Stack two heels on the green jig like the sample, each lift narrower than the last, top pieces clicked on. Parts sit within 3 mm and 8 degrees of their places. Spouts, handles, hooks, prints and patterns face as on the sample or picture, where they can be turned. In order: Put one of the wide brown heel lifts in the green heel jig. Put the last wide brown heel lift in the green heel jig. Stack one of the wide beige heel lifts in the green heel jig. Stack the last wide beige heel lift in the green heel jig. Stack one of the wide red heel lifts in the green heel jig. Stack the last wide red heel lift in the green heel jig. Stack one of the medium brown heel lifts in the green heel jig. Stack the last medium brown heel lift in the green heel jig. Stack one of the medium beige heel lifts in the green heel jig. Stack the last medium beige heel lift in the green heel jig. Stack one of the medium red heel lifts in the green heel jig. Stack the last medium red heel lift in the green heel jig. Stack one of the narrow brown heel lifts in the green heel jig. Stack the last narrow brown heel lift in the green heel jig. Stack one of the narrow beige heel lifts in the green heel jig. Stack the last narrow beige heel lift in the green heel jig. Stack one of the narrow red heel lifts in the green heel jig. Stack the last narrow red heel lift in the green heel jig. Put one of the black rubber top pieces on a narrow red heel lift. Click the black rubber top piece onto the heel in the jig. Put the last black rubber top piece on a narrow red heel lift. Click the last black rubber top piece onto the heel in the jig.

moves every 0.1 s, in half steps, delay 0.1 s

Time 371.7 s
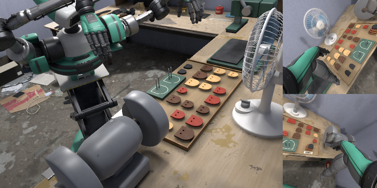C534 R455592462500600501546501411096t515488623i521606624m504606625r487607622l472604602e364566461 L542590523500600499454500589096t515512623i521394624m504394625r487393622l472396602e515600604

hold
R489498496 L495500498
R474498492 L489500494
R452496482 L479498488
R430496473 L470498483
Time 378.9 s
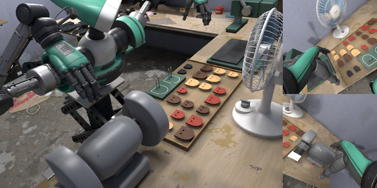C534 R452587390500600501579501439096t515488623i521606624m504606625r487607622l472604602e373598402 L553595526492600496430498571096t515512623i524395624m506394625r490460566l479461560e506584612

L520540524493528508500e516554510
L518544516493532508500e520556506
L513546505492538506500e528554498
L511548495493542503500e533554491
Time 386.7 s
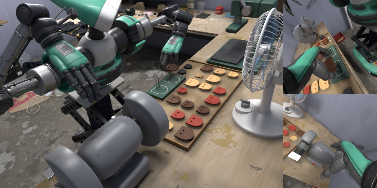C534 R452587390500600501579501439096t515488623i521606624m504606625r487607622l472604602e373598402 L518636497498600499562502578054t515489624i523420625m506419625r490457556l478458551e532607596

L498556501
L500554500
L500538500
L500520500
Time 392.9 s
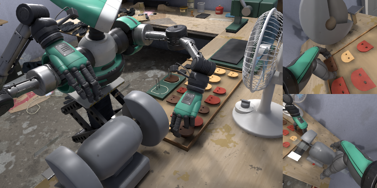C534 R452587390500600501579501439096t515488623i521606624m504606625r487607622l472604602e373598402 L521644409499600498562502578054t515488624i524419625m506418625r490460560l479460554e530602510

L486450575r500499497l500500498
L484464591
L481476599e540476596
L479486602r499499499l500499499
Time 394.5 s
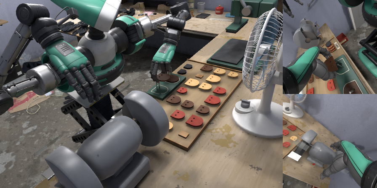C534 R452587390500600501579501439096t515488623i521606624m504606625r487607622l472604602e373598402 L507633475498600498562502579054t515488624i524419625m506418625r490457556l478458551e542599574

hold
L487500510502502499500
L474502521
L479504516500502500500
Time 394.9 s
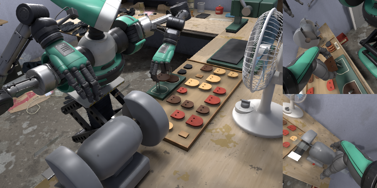C534 R452587390500600501579501439096t515488623i521606624m504606625r487607622l472604602e373598402 L506633475499600499562502579054t515488624i524419625m506418625r490457556l478458551e542599574

L492506506
L500508500
L500514500
L500532500
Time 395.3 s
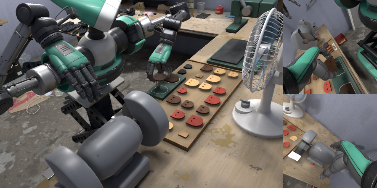C534 R452587390500600501579501439096t515488623i521606624m504606625r487607622l472604602e373598402 L504635477499600499562502578054t515488624i524419625m506418625r490457556l478458551e541600576

L500548500e502512508
L500556500e502514508
L501552502t500485499e501514506
L499534503
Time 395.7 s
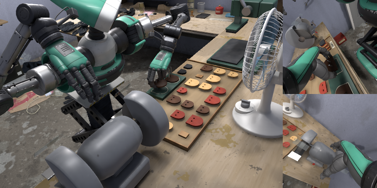C534 R452587390500600501579501439096t515488623i521606624m504606625r487607622l472604602e373598402 L504644477499600499562502578054t515488624i524419625m506418625r490457556l478458551e542602576

L498512501
hold
hold
hold
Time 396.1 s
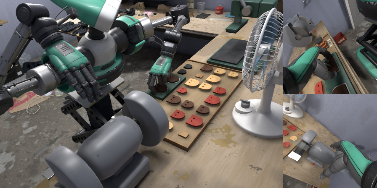C534 R452587390500600501579501439096t515488623i521606624m504606625r487607622l472604602e373598402 L504648477499600499562502578054t515488625i523419625m506418625r490457556l478458551e542603577

hold
L500500500t500492499i500504500m500504499
L500502500t501500500i500501500m500501500
L500504500t500501500i500499500m500499500
Lt500501500i500498500m500498500
L500496500t500502500i500497500m500497500
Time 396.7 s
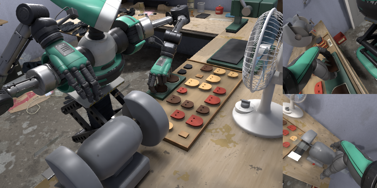C534 R452587390500600501579501439096t515488623i521606624m504606625r487607622l472604602e373598402 L504649477499600499562502578057t515490625i524418625m507417625r490457556l478458551e542604577

L503490501t500503500i500497500m500497500
L516482501t500508500i500492500m500492500r500502504l500501503
L534478502t500508500i500492500m500492500r500501504
L561480507t500506500r500502507l501502506
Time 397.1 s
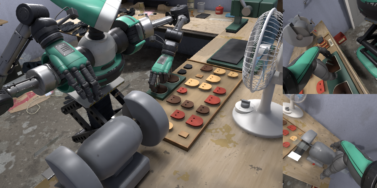C534 R452587390500600501579501439096t515488623i521606624m504606625r487607622l472604602e373598402 L506646477499600499562502578068t515495625i524412625m507412626r490458558l478459552e542603577

L585488512i500497500l500501503
L600498520r500500504
L602504526r500500502l500500502
L596506531500498500500r500500502e491506524
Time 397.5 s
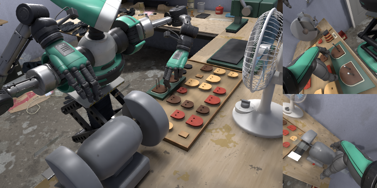C534 R452587390500600501579501439096t515488623i521606624m504606625r487607622l472604602e373598402 L524644481499600498562502578077t515499625i524408625m507408625r490459563l478460556e540605581

L584508534
L562508529r500500502l501500502
L539506522r500501501
L517502512
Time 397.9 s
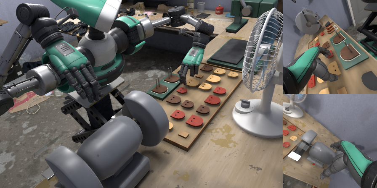C534 R452587390500600501579501439096t515488623i521606624m504606625r487607622l472604602e373598402 L540646487498600498561503579077t515499625i524408625m507408625r490459566l478460558e539607585

L504500505l500501501
hold
hold
L500514500t500496500i500505500m500505500
L500528500
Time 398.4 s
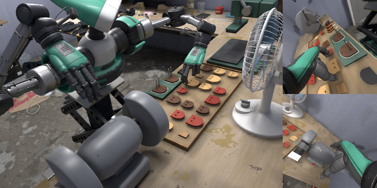C534 R452587390500600501579501439096t515488623i521606624m504606625r487607622l472604602e373598402 L541646488499600498561502579077t515499625i524408625m507408625r490460566l478461560e538608586

L500530500t500496500i500505500m500505500
L500520500t500496500i500505500m500505500
L500510500t500496500i500505500m500505500
Lt500496500i500505500m500505500
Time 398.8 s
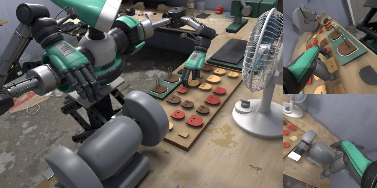C534 R452587390500600501579501439096t515488623i521606624m504606625r487607622l472604602e373598402 L541652488499600499561502579067t515495625i524413625m507413625r490460566l478461560e538609586

Lt500496500i500505500m500505500
L500500500t500496500i500505500m500505500
Lt500496500i500505500m500505500
Lt500496500i500505500m500505500
